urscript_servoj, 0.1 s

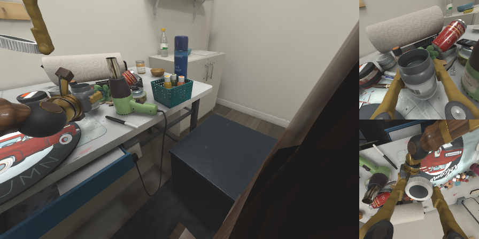R joints 124 20 58 93 111 58 -87, 531 -64 239, 26 12 -96, 45 86 23, 57. L joints 80 -7 51 57 -21 37 137, 651 -138 62, 82 -53 -22, -54 -84 1, 61. Torso joints 333. Camera 146 -66 253, 53 -61 -59, -75 -67 1
servoj([2.1690, 0.3426, 1.0082, 1.6300, 1.9351, 1.0101, -1.5178]) # right
rq_move(110) # right
servoj([1.3939, -0.1271, 0.8926, 0.9909, -0.3660, 0.6500, 2.3938]) # left
rq_move(100) # left
set_torso([0.333])

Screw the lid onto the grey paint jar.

servoj([2.1190, 0.3385, 1.0534, 1.5608, 1.9858, 1.0940, -1.7581]) # right
rq_move(134) # right
servoj([1.4697, 0.0216, 0.8838, 1.3015, -0.4462, 0.7509, 2.3899]) # left
rq_move(124) # left
